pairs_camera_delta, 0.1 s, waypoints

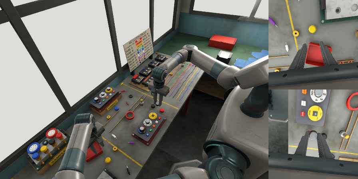R 164 94 1037, 7 72 69, -80 -37 47, 27. L -199 328 833, 7 72 69, -57 60 -57, 42. Camera 907, -7 -72 -69

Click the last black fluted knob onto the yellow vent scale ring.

R: position x=-35 y=+62 z=-18 rotation rx=-0.2 ry=-0.3 rz=+0.3 grip=-27 | L: position x=+0 y=+1 z=+0
